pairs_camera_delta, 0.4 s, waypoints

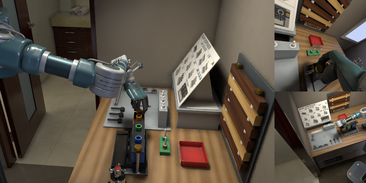R 8 85 1133, -2 88 47, 70 35 -62, 22, tips 13 29 124, 24 66 125, 6 66 125, -10 40 61, -21 40 55. Base. Camera 750, 2 -88 -47

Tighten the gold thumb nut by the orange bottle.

position x=-1 y=+0 z=-2 rotation rx=-0.4 ry=+3.3 rz=+2.0 grip=+8 thumb thumb_x=+1 thumb_y=-3 thumb_z=+0 index index_x=+0 index_y=+4 index_z=+0 middle middle_x=+0 middle_y=+3 middle_z=+0 ring ring_x=+0 ring_y=+0 ring_z=+1 little little_x=+1 little_y=+0 little_z=+0 | base forward=+0 left=+0 turn_left=+0.0
